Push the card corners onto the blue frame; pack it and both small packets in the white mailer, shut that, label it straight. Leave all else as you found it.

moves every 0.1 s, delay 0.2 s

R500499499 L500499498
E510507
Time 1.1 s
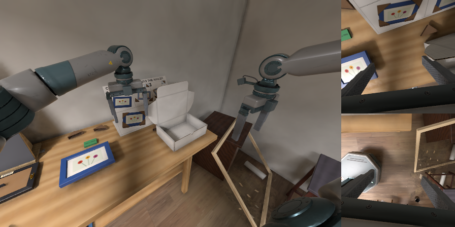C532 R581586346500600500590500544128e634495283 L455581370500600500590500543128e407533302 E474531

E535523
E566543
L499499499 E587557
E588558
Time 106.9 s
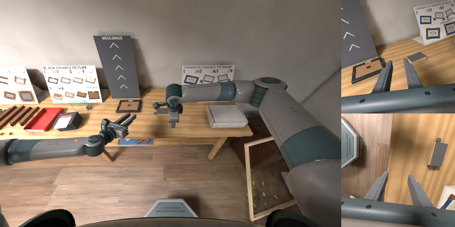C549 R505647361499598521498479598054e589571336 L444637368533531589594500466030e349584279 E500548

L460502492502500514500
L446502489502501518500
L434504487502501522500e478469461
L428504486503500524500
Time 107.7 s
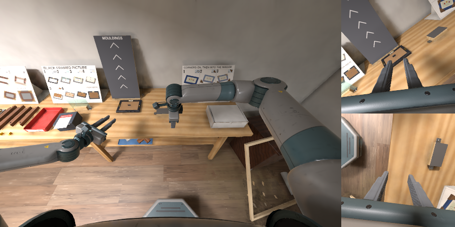C549 R505647361499598521498479598054e589571336 L410640363520537591586538466030e339571261 E500548

L423503486503500526500
L423502487503500526500
L423502486503500526500
L424502486503500526500
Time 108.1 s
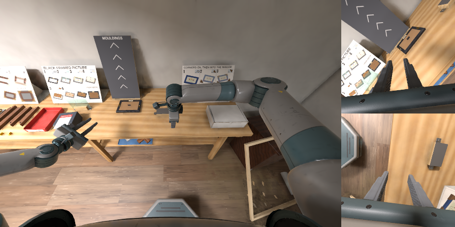C549 R505647361499598521498479598054e590571336 L384641358509538592570563467030e336563246 E500548

L424502486503500526500
L424503486503500526500
L425509486503500526500
L429517486503500527500
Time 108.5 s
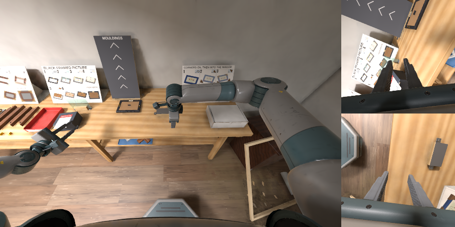C549 R505647361499598521498479598054e590571336 L357642354498535594547583470030e335558237 E500548

L438528488503500526500
L448535490503500523500
L462534493502500518500
L474526495501499514500
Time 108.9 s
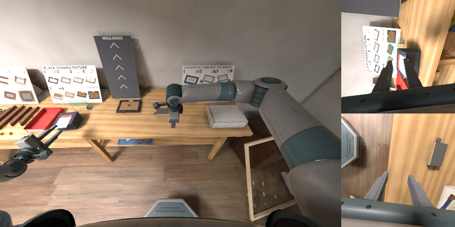C549 R505647361499598521498479598054e590571336 L333650350488530595519594473030e335558237 E500548

L486514496501499508500
L495506497
hold
hold
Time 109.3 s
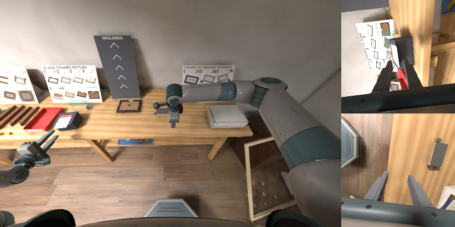C549 R505647361499598521498479598054e590571336 L324658348484526595505597475030e336565243 E500548

hold
hold
hold
L501498500
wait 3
L500500507
